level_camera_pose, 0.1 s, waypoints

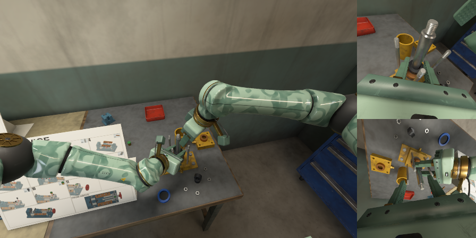R 37 415 342, -29 94 19, -65 -5 -76, 56. L 0 519 360, 47 48 74, 84 0 -54, 36. Base. Head -13 44. Camera 621, 0 69 72, 100 0 0
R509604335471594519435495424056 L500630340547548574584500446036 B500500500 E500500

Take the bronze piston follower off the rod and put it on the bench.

R511606334465591523468511406056 L500630340547548574585499447000 E498500
